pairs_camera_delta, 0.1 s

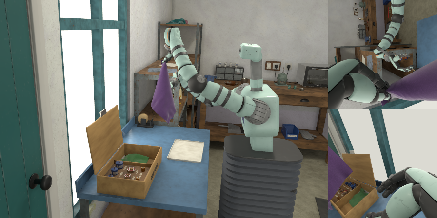R 28 -103 1855, 12 73 -67, -99 2 -15, 39, tips 13 14 105, 18 65 106, 3 65 105. L 2 -263 1593, -57 64 52, -53 19 -83, 0, tips 10 -37 105, 19 -39 105, 2 -40 106. Base. Camera 758, 3 -96 -28

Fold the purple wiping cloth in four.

R: position x=-2 y=+0 z=+0 rotation rx=+0.0 ry=-1.0 rz=+0.0 grip=+1 thumb thumb_x=+0 thumb_y=+0 thumb_z=+0 index index_x=+0 index_y=+0 index_z=+0 middle middle_x=+0 middle_y=+0 middle_z=+0 | L: position x=+3 y=+0 z=+1 rotation rx=+0.9 ry=+2.6 rz=+3.8 thumb thumb_x=+5 thumb_y=-21 thumb_z=-9 index index_x=-4 index_y=+15 index_z=-7 middle middle_x=+2 middle_y=+10 middle_z=-5 | base forward=+0 left=+0 turn_left=+0.0
